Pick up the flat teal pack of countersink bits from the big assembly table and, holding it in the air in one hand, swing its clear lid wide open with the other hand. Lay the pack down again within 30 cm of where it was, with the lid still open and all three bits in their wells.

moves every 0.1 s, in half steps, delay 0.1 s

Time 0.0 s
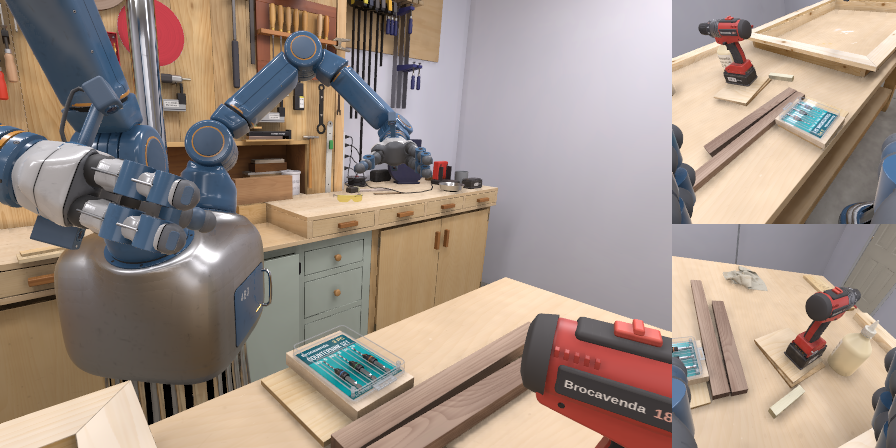C515 R468519330595531510519473405115t500428616i515570617m485570617e409442372 L531522465487532406401506516114t500572616i515429617m485429617e476458525

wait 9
L498500498
L498508486508494503500
L495516473515488506500
L493524461521484507500
L492528453525482507500
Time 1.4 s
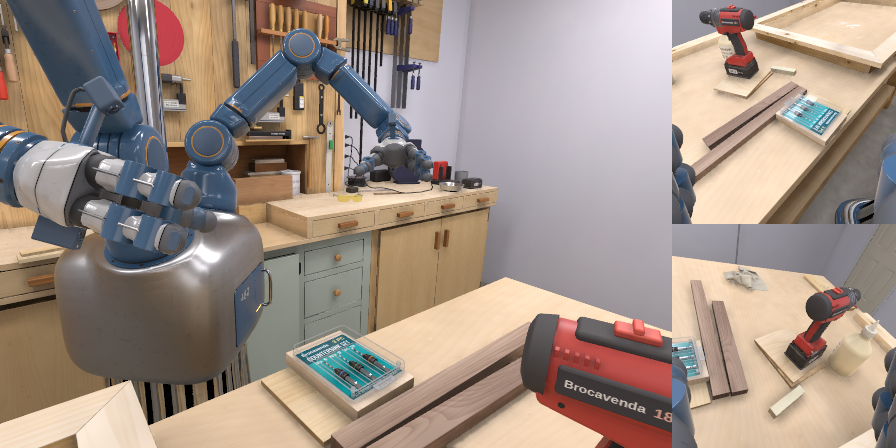C515 R468519330595531510519473405115t500428616i515570617m485570617e409442372 L530524461492539408401502510114t500572616i515429617m485429617e474455522

L490530448527480509500
L490532446527480509500
L491532444527480509500
L489532442529478510500
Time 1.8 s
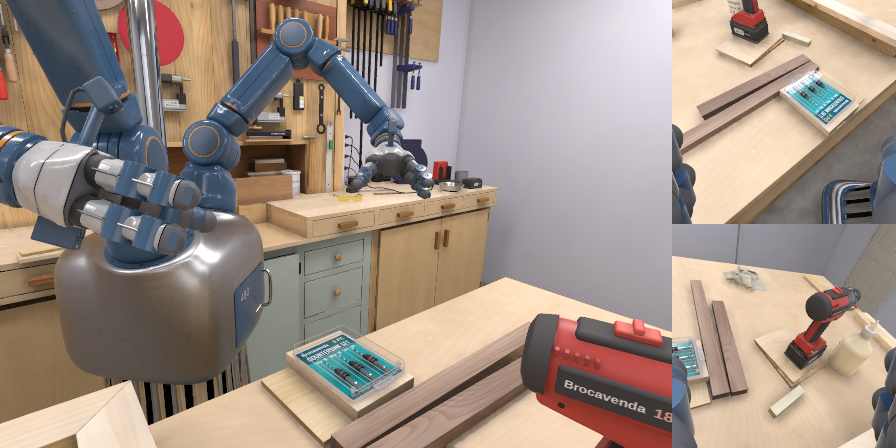C515 R468519330595531510519473405115t500428616i515570617m485570617e410442372 L529530451500554416400496497114t500572616i515429617m485429617e472452517

L487534440529478510500
L487534438527480507500
L488534436527480507500
L486534432529478510500
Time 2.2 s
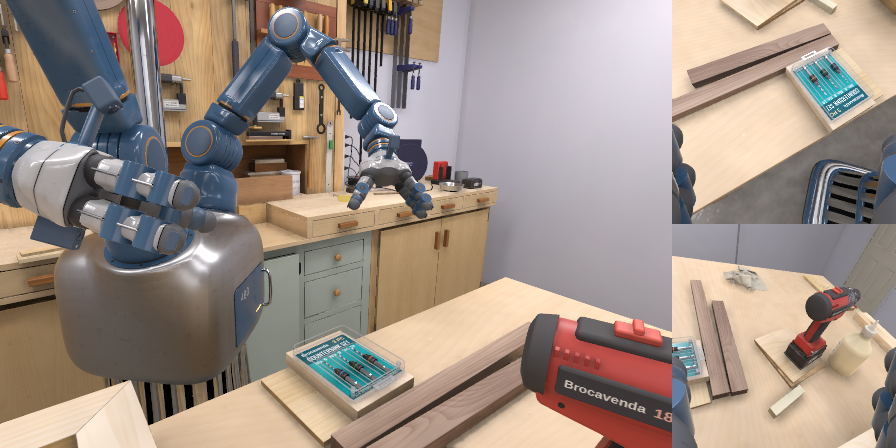C515 R468519330595531510519473405115t500428616i515570617m485570617e409442372 L526538437508571430402491480114t500572616i515429617m485429617e472449506

L483536427529478510500
L481538423529480510500
L481538421527480509500
L482538419527478509500
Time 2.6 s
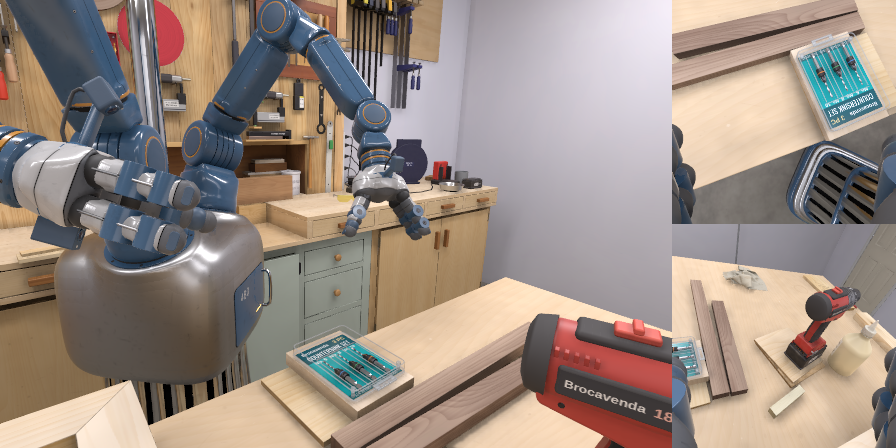C515 R468519330595531510519473405115t500428616i515570617m485570617e409442372 L523546421512585449408491463114t500572616i515429617m485429617e469449483

L480540417529478510500
L478540417527480509500
L478538417527480509500
L481538421525480507500
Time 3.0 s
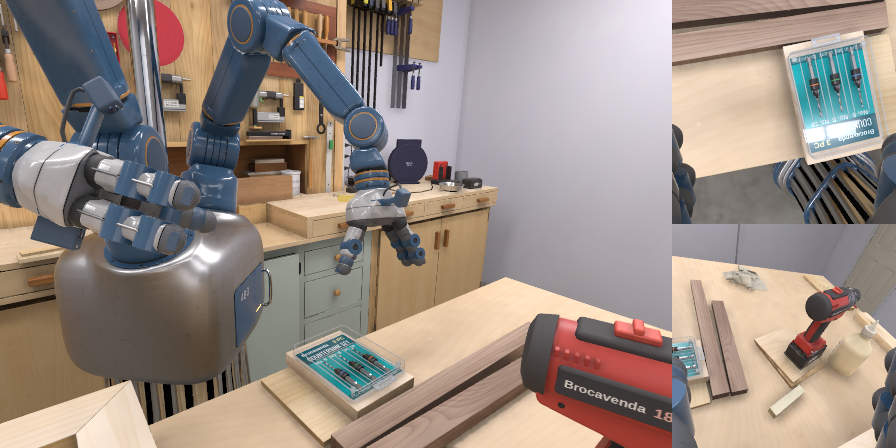C515 R468519330595531510518473405115t500428616i515570617m485570617e410442372 L518556401511596473417494445114t500572616i515429617m485429617e458461446

L484532432521482507500
L486526448517486506500e479564439
L491514473
L497504492502498500500
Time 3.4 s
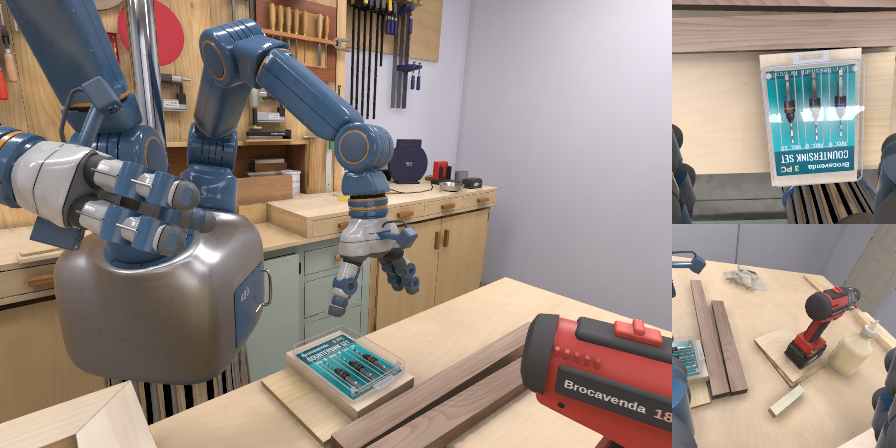C515 R468519330595531510519473405115t500428616i515570617m485570617e410442372 L515563387509599490424500436114t500572616i515429617m485429617e454474433

hold
hold
L489518509503500504500
L480538518507500507500
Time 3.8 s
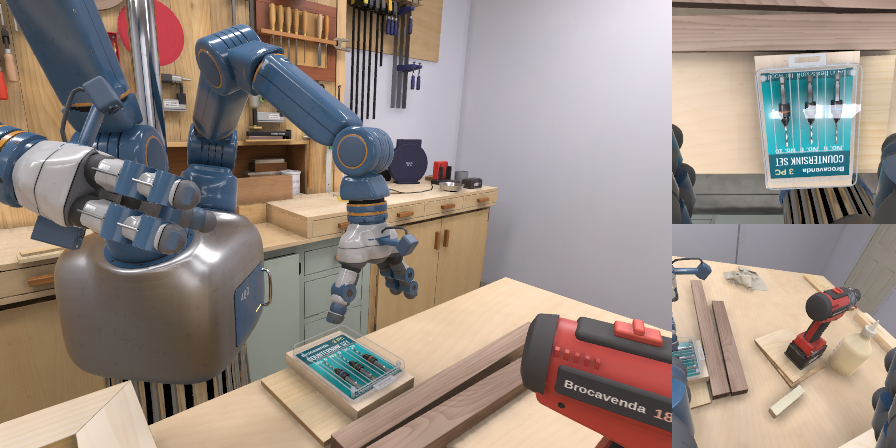C515 R468519330595531510519473405115t500428616i515570617m485570617e409442372 L515563387509599490424500435114t500572616i515429617m485429617e453474433

L477548523509498509500
L477550523509498509500
L480548518507500507500
L484544512505500505500
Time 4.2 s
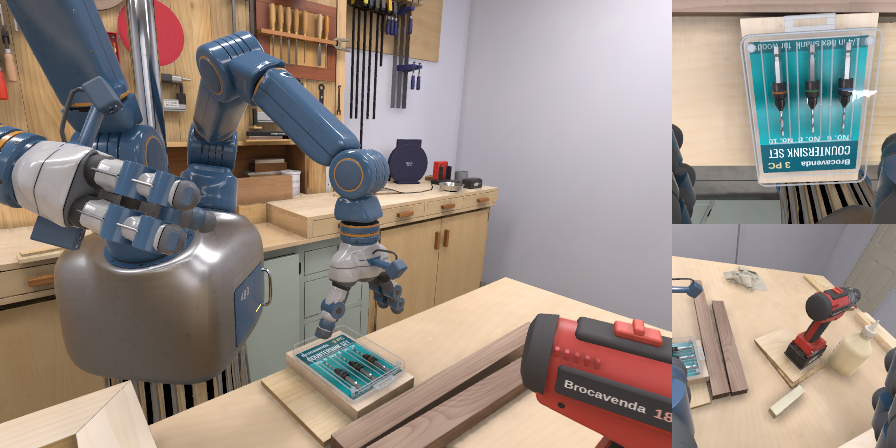C515 R468519330595531510519473405115t500428616i515570617m485570617e410442372 L510573391503600496425500434114t500572616i515429617m485429617e454477431

L491538509504500502500
L495532505502500502500
L498526504
L498518502
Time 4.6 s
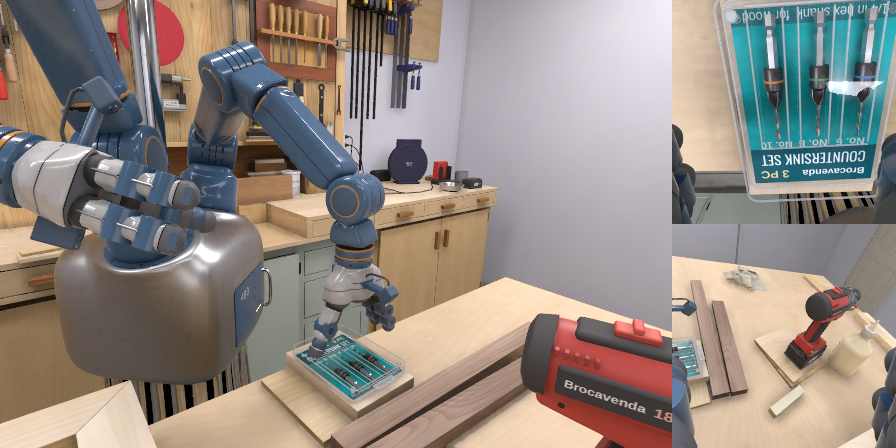C515 R468519330595531510519473405115t500428616i515570617m485570617e410442372 L508582393500600499425499434114t500572616i515429617m485429617e456482429

L498510502
hold
hold
L498506500504500499500
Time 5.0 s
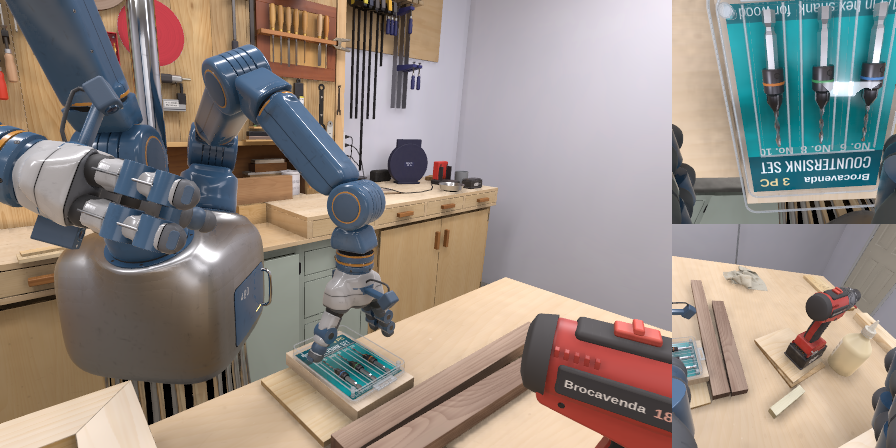C515 R468519330595531510519473405115t500428616i515570617m485570617e410442372 L508583394499600498425498434114t500573615i515429617m485429617e457482429

Lt500498501
hold
L496504500
L494496499
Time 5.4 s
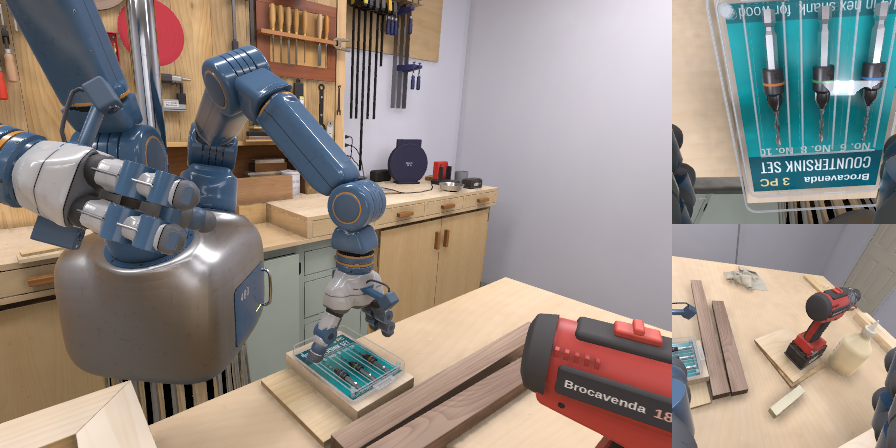C515 R468519330595531510519473405115t500428616i515570617m485570617e410442372 L508583393499600499425498434114t500573615i515429617m485429617e457483429

L491488495t500498501
L485488488
L482494484
L482504486t500501500
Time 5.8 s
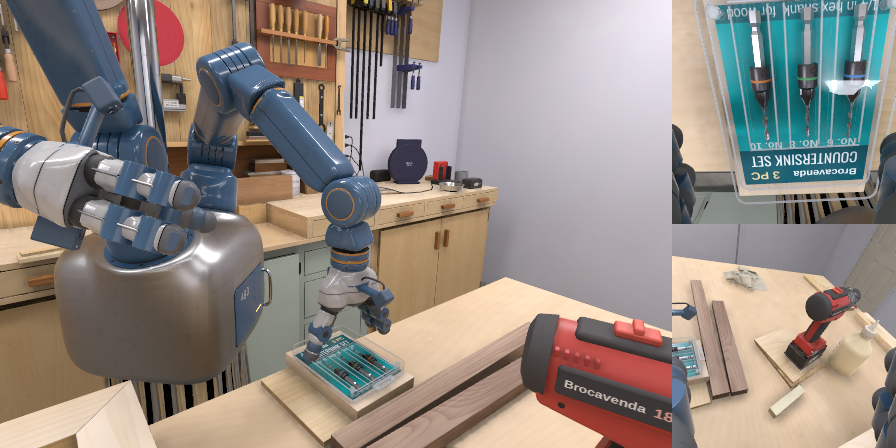C515 R468519330595531510519473405115t500428616i515570617m485570617e409442372 L505581392500600500425500434114t500571616i515429617m485429617e455482429

L485510488
L491514493
L497514496
L500510498
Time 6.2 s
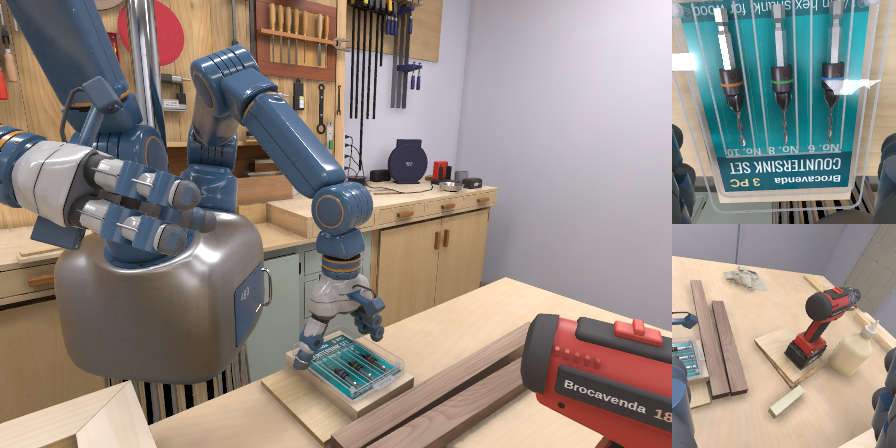C515 R468519330595531510519473405115t500428616i515570617m485570617e410442372 L502584390500600500425500434114t500572616i515429617m485429617e453483427

L500506500
hold
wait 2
Lt500503498i500499499m500499499
Lt500500499
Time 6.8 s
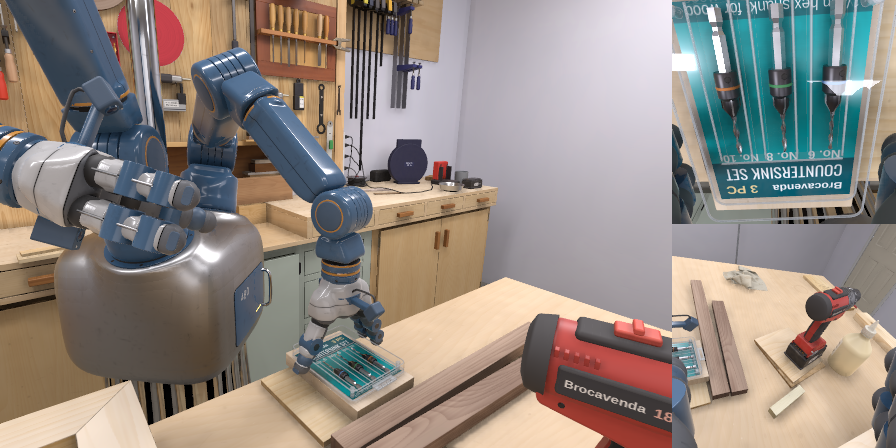C515 R468519330595531510519473405115t500428616i515570617m485570617e410442372 L502585389500600500425500434114t500572616i515429617m485429617e453484427

Lt500499500i500500499m500500499
L500500500t500496501i500501500m500501500
Lt500494502i500502500m500502500
Lt500494501i500503500m500503500
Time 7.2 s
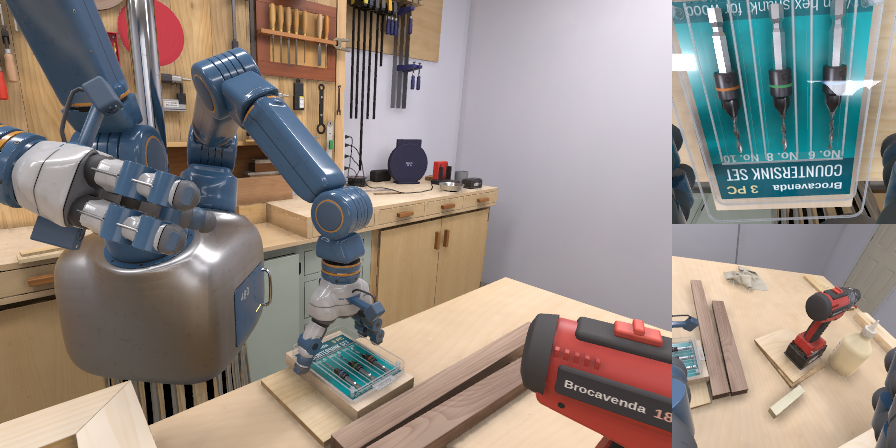C515 R468519330595531510519473405115t500428616i515570617m485570617e410442372 L503585389500600500425500434114t500570616i515430617m485430617e453484427

Lt500494501i500503500m500503500
Lt500493501i500504501m500504501
Lt500492501
Lt500491501i500506501m500505501
Lt500490501m500506501
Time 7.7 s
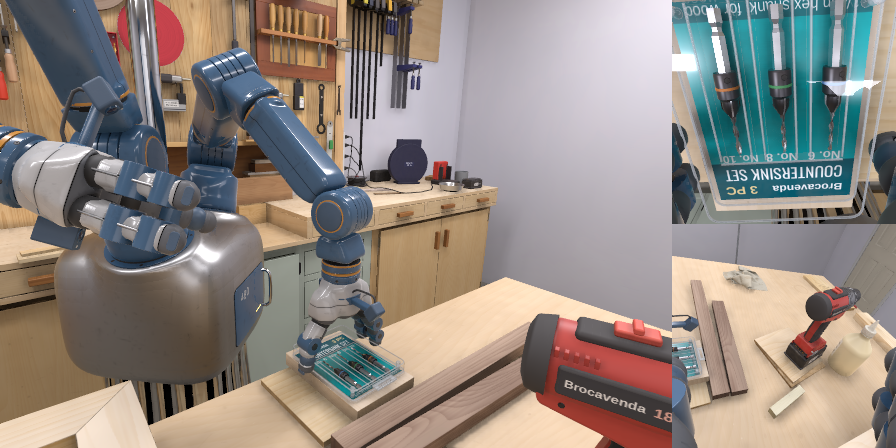C515 R468519330595531510519473405115t500428616i515570617m485570617e410442372 L503585389500600500425500434108t500564617i515432617m485433617e453484427

Lt500489501i500507502m500507502
Lt500499501i500504502m500504502
Lt500492501i500511503m500510503
Lt500484502i500517504m500517504
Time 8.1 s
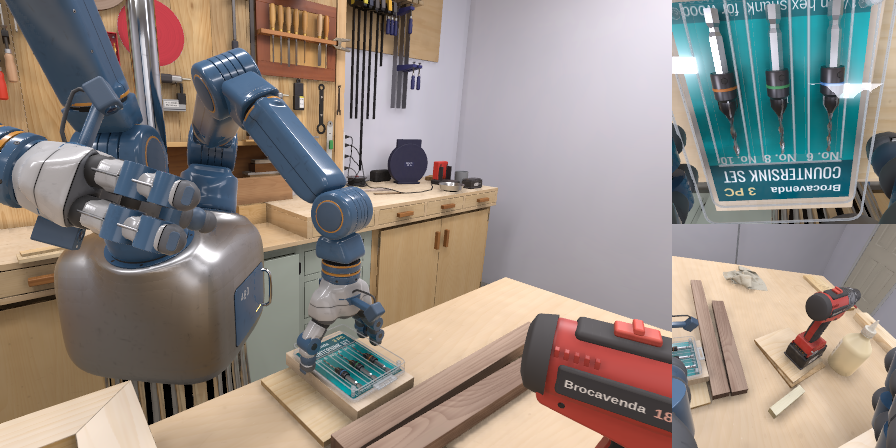C515 R468519330595531510519473405115t500428616i515570617m485570617e410442372 L503585389500600500425500434108t500563616i515432617m485432617e453484427

Lt500480502i500518504m500517504
Lm500517503
hold
Lt500480502
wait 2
Lt500482502i500514503m500515503
Lt500489504i500509503m500508503
Lt500499503i500503503m500504503
Lt500509500i500498501m500500502
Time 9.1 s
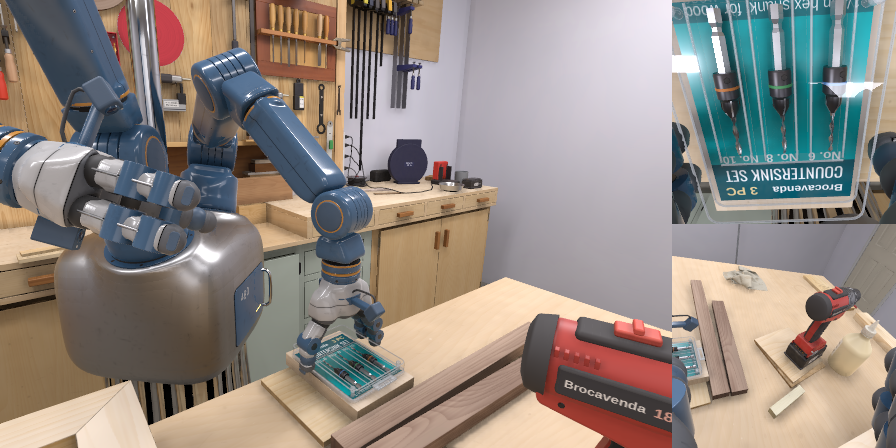C515 R468519330595531510519473405115t500428616i515570617m485570617e410442372 L503585389500600500425500434106t500563616i515434617m485434617e453484427

Lt500506499m500497500
Lt500504499i500498499m500496499
Lt500503499i500497499m500497499
hold
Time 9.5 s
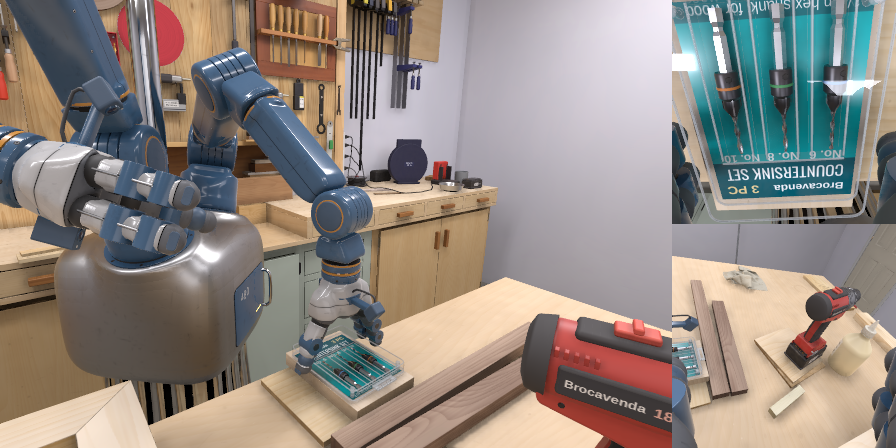C515 R468519330595531510519473405115t500428616i515570617m485570617e410442372 L503585389500600500425500434114t500570616i515432618m485431618e453484427

hold
hold
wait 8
R507510509507502505500 L502478502498500500500
R516522520517504510500 L501454506496502500500
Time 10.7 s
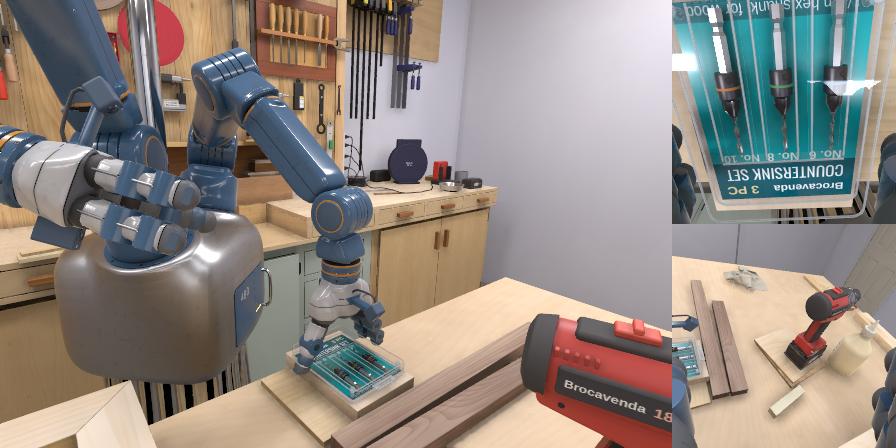C515 R469520330594532510518476405115t500428616i515570617m485570617e410442372 L503584390500600499425500434114t500572616i515429617m485430617e453483427

R525530529524504515500 L504432515494504497500
R528536534528506520500 L507420525490506497500e486434535
R530540536528508522500 L513420540483512494500
R530540538527508523500 L520428553475516491500
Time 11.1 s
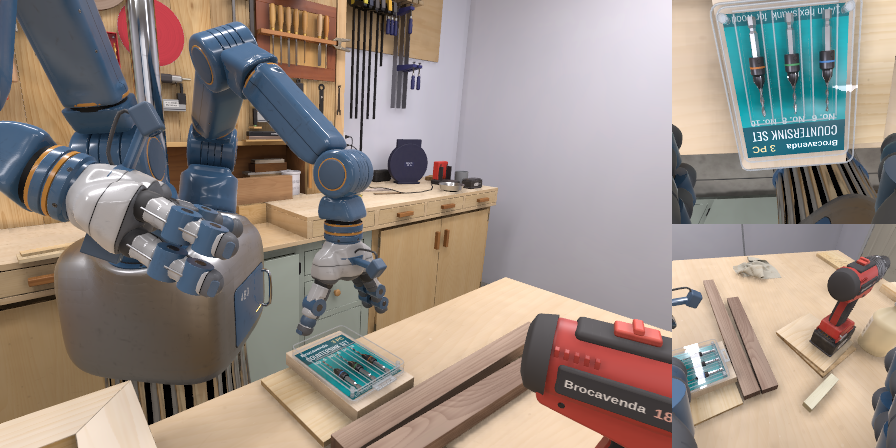C515 R474527336591541513516495401115t500428616i515570617m485570617e410442372 L504569394502600493422497437114t500572616i515429617m485430617e451473432

R529540540527508523500 L523440561473518491500
R527540542525508525500 L522452565473520491500
R527540540523508527500 L522458563471520490500
R525540541523510529500 L522460563471518490500
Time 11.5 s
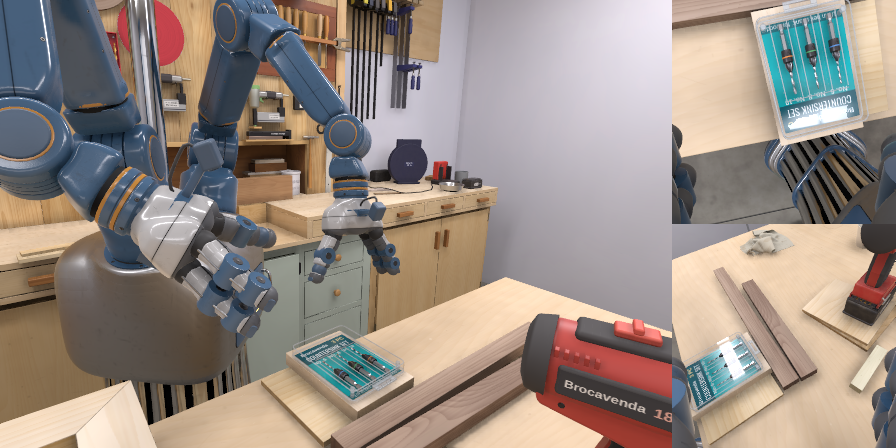C515 R480536345583554517509517402115t500428616i515570617m485570617e412442372 L509557407507596471413492451114t500572616i515429617m485430617e456455452

R523538541521510529500 L522462563471518490500
R523538541519510528500 L522462563471520492500
R521538541516512530500 L524460563471520490500
R521538541514514532500 L524460563471520490500
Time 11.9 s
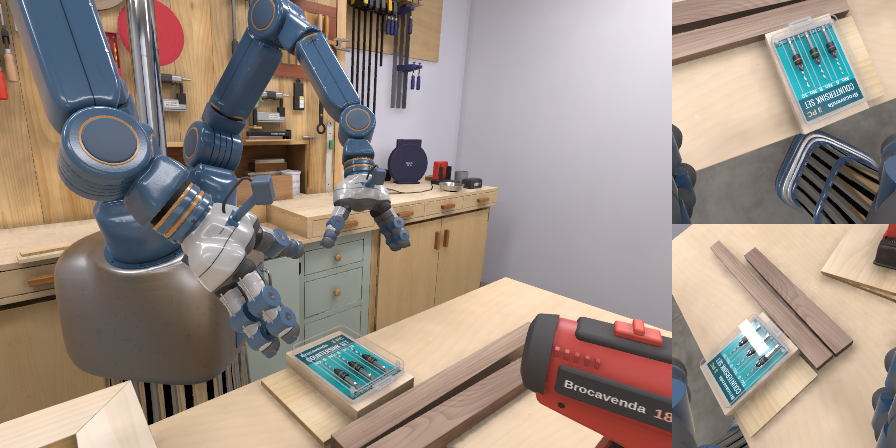C515 R487546355569569521493534406115t500428616i515570617m485570617e416443370 L515547423508584447406489468114t500572616i515429617m485430617e468447487

R519536543512514534500 L522460563471520490500
R517534540510514533500 L522462563471520490500
R518532536508514533500 L523464561471518490500
R518532534506516531500 L523464561471518490500
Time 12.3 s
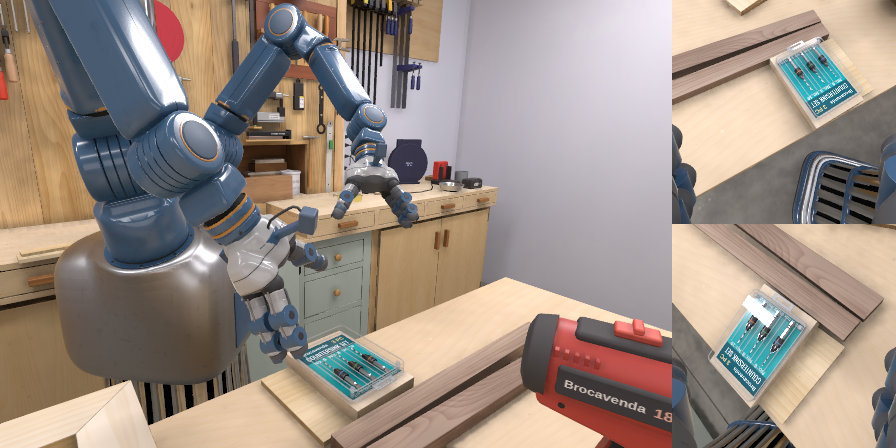C515 R490553363554582521477538410115t500428616i515570617m485570617e419445369 L519540435505572431402490482114t500572616i515429617m485430617e470448504

R518528532502518531500 L523466559473518491500
R516526532501518528500 L521466557473518491500
R518524530497518528500 L521466557473518491500
R522522531495520528500e568500537 L521464557473518491500
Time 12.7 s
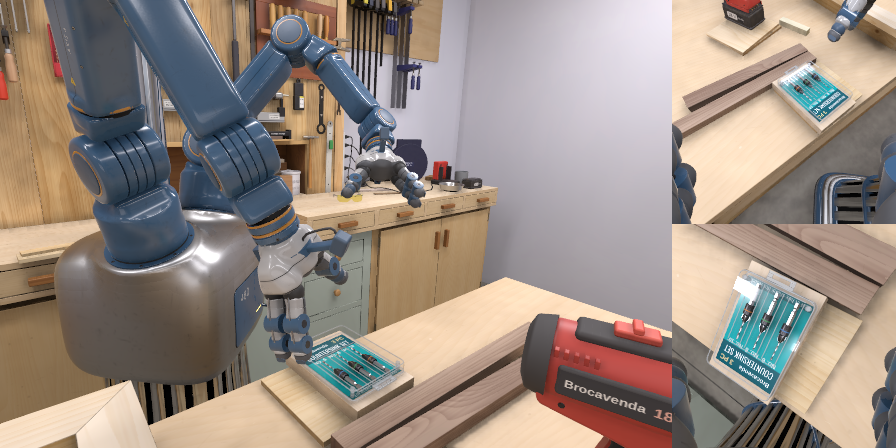C515 R495560371535593515456530416115t500428616i515570617m485570617e433446371 L525531450499554416400496499114t500572616i515429617m485430617e471452519

R528518532493522527500e573500549 L521466557473518491500
R533514530489526525500 L521468557473516493500
R537508531485528522500 L518470549477516493500
R541502531482526518500 L515476540483512494500e517518510
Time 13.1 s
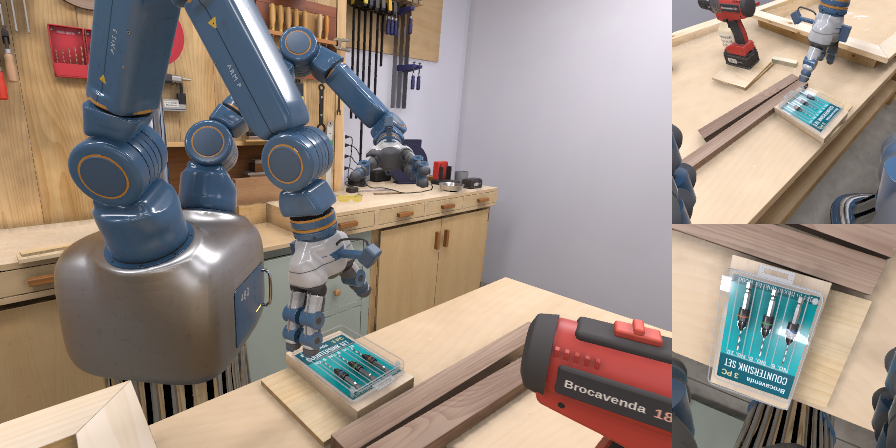C515 R501563376520598505439516423115t500428616i515570617m485570617e445446380 L529525461491538408401503511114t500572616i515429617m485430617e474456525

R539498529482524514500 L509486525488508497500
R535496524485522508500 L503492508
R524496515489514505500
R509496507
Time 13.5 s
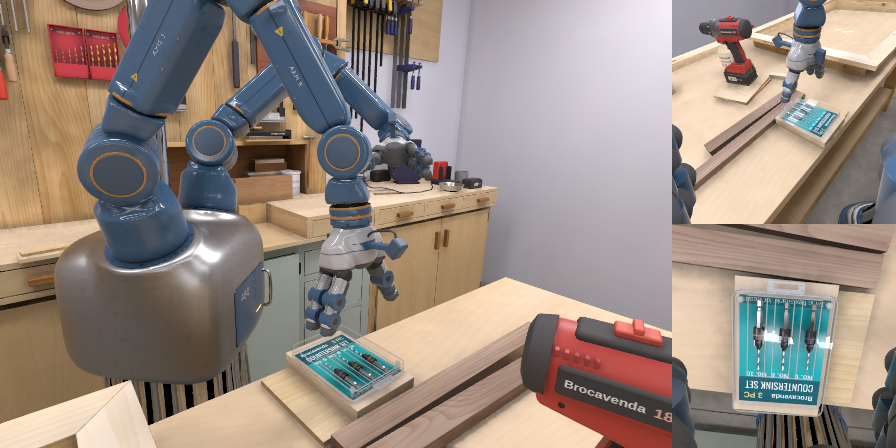C515 R510563382509599489425500434115t500428616i515570617m485570617e459448401 L531522466487532406401506515114t500572616i515429617m485430617e476459526

R500498502500502500500
hold
R500500500 L498500500
R492510503502500502500
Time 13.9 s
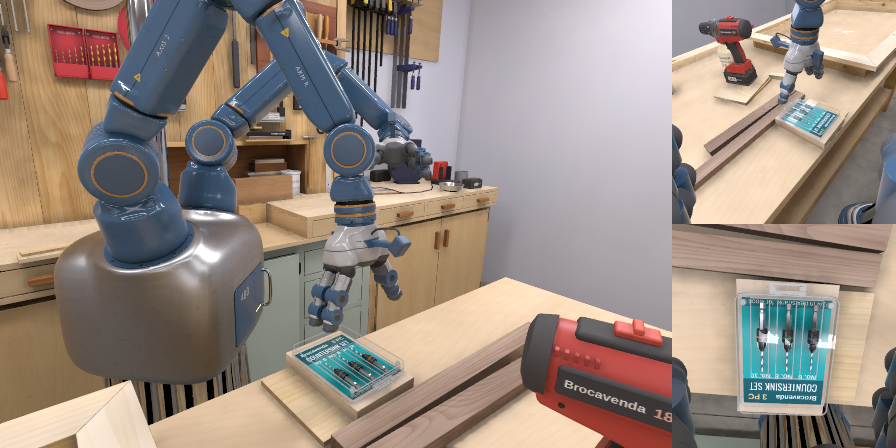C515 R510563382509599489424500435115t500428616i515570617m485570617e459448401 L531522465487532406401506515114t500572616i515429617m485430617e476459526

R475528507507500505500
R465542510509498507500
R463548510509498509500
R467548510509500509500
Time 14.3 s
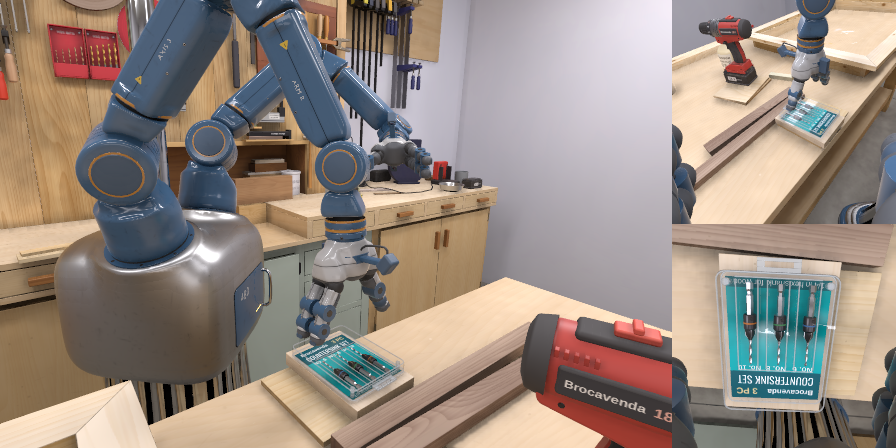C515 R505570384505600494425500434115t500428616i515570617m485570617e461449399 L531522465487532406401506515114t500572616i515429617m485430617e476459526

R471546509509500507500
R479542506
R488536503504500502500
R492530503
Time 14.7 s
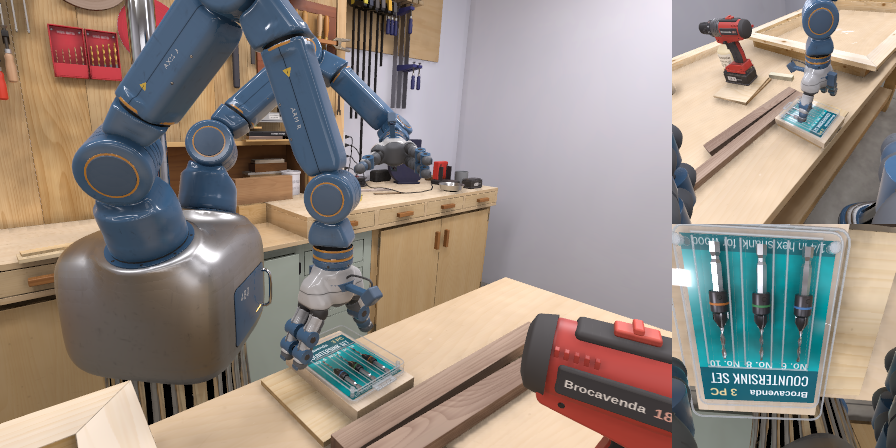C515 R499580386500600499425500434115t500428616i515570617m485570617e466455395 L531522465487532406401506515114t500572616i515429617m485430617e476459526

R494524501
R496514500
R498508500
hold
